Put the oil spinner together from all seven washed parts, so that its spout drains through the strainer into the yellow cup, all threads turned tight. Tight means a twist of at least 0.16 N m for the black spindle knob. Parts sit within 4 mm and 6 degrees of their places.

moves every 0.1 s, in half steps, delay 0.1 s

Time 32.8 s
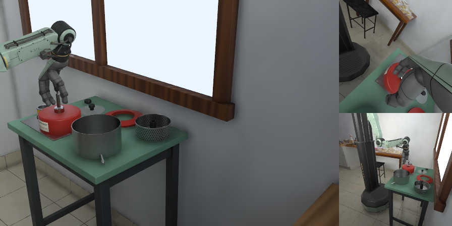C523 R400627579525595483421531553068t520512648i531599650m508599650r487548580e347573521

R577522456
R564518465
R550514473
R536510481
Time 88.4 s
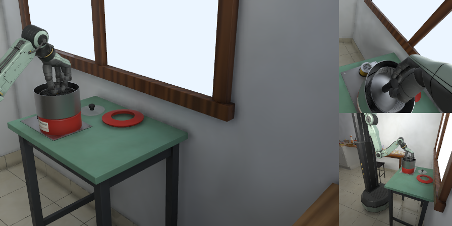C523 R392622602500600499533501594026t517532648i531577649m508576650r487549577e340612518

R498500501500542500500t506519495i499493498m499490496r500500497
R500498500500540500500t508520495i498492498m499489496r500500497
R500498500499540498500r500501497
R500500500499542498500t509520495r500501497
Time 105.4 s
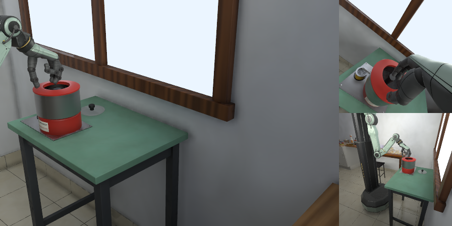C523 R386610595500600503568498573052t519519649i531591650m509590650r487551572e333613513

R561468589498548501500t500502500r500499505
R561488589499552498500r500498505
R559510586499554498500t500501500
R554530580499550498500
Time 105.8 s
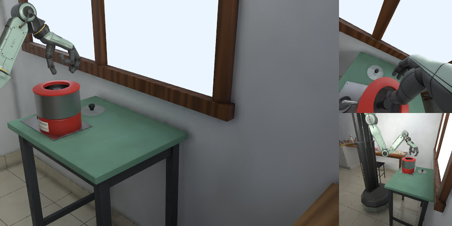C523 R398606615500600501590500544051t520521649i531591650m509590650r487549579e344607537

R548548569499544498500
R545558564502540499500
R541566559502532499500
R539572556502524499500
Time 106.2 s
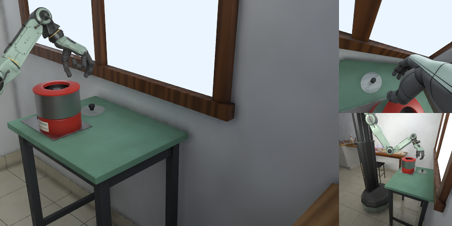C523 R408616630499600500599501512050t520521649i531591650m509590650r487548579e348600551

R537580550502514499500
R532592546502506499500
R525594534
R514586519
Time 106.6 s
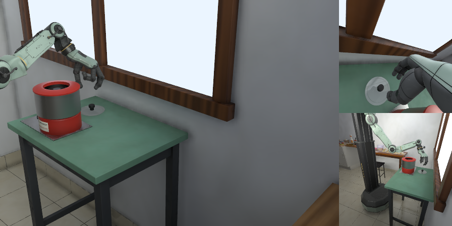C523 R416634641499600500600501502050t520521649i531591650m509590650r487548579e351594559

R506572508
R501556502
R500538497
R500518497
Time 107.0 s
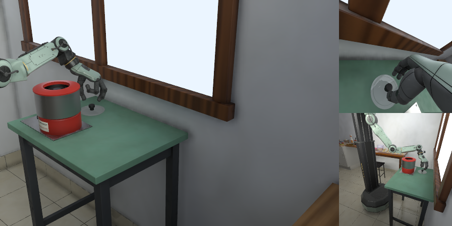C523 R417647644500600500600500503050t520521649i531591650m509590650r487548579e352593560

hold
hold
R500510500t500502500i499497500m500498500
R500518500t500505500i499493500m500495500
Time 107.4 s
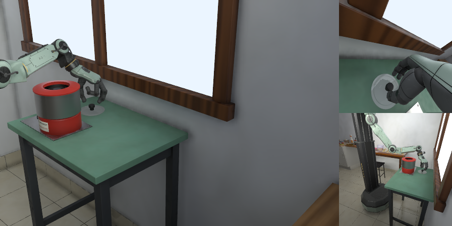C523 R417649643500600501600500503050t520521649i531591650m509590650r487548579e352594559

R500518500
R499516498t500505500i500493500m500495500
R500514500t500504500i500493500m500495500
R500514500t500504500i500493500m500495500
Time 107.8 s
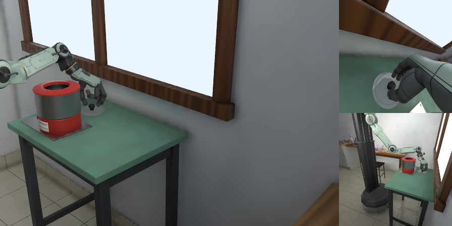C523 R417653643500600500600500503038t520527649i530583650m509585650r487548579e352594559

R500512500t500504500i500493499m500495500
R500510500t500504500i500493499m500495500
R500506500t500505500i500494500m500495500
R500504500t499505500i500496500m500495500
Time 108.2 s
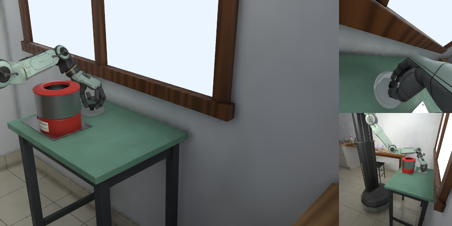C523 R417655643500600500600500503026t520531649i530574650m509578650r487548579e352594559

Rt499500500m500495500
Ri500501500m500495500
Rm500495500
Rt500504500i500498500m499500500
Rt501510498i500495499m499498499r500500499
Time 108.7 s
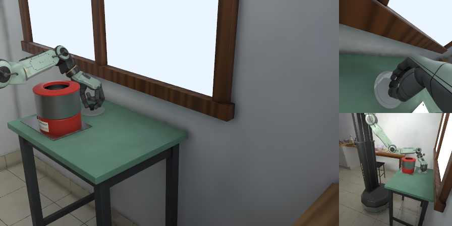C523 R417656643500600501600500503023t519531649i531573650m509572650r487548579e352594559

Rt501515497i499493498m499496498r500500496
Rt501513497
Rm500495498r500500496
Rt501511497r500500497
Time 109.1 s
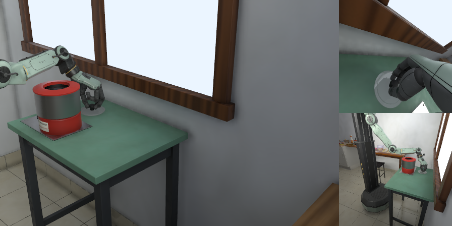C523 R417656643500600501600500503019t519534649i531572650m508572650r487548576e352594559

Rr500500497
Rr500501497
Rr500501497
R500496500
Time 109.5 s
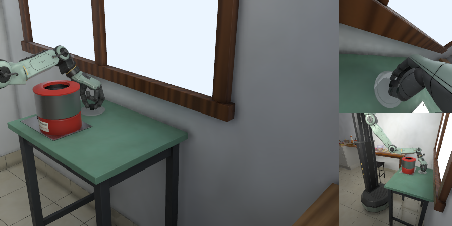C523 R417656643500600501600500503019t519534649i531572650m508572650r487549573e352594559

R500478500r500501497
R500454500
R500424500
R500404500t501512497r500501498
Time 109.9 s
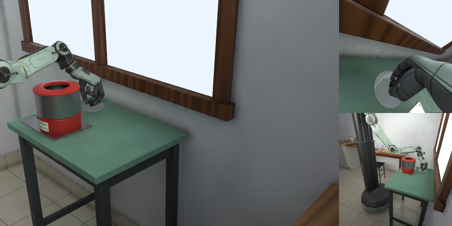C523 R417649643500600501600500503019t519534649i531572650m508572650r487550569e352594559

R500388500500496500500t501513497i499493498m500494498r500502499
R499378498497490500500t501515496i499492497m500494497
R496376491498484501500m500493497
R489380481498478501500
